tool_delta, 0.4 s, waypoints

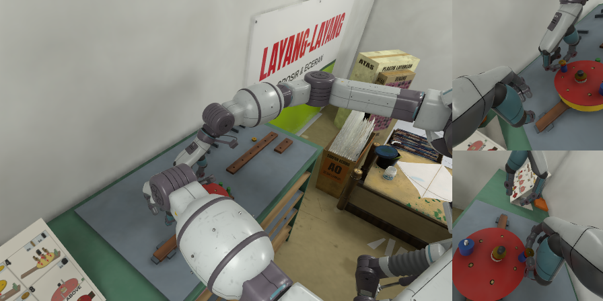R -76 727 710, 0 100 -1, -85 0 -53, 6, tips 18 39 133, 32 74 135, 8 56 87. L -135 676 531, 1 100 -1, 64 -1 -77, 34, tips 21 -31 153, 34 -85 154, 9 -86 154. Base. Camera 1677, 4 63 78, 100 -7 0

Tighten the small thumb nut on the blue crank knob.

R501500500500500500501t507497500i495504500m500500500 L500500500500500500499t500500500m500500500 B500500500
